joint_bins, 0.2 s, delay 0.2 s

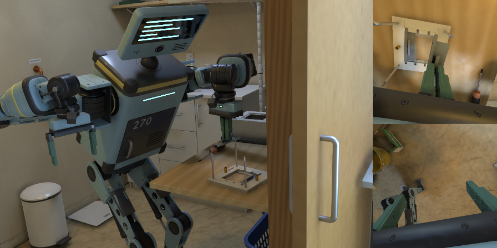R joints 108 104 -56 129 106 -105 39, 295 -468 171, 0 0 -100, -19 -98 0, 110. L joints 134 5 -92 76 -76 93 157, 524 -31 151, -1 0 -100, -100 6 1, 5. Torso joints 354. Base. Camera 1327 -1033 542, -68 69 -26, 72 69 -7

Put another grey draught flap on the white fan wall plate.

128 128 128 128 128 128 128 255 115 127 121 122 120 118 122 0 128 128 128 128
